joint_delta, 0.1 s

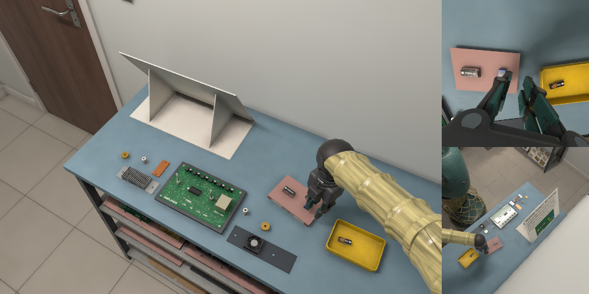R joints 152 47 14 108 -57 -62 68, 671 -440 68, -1 -1 -100, -67 -74 1, 24. Torso joints 523. Base. Camera 129 -306 997, 59 15 -79, 22 -98 -3

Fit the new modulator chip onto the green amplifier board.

R466517556492475475284500 B500500500
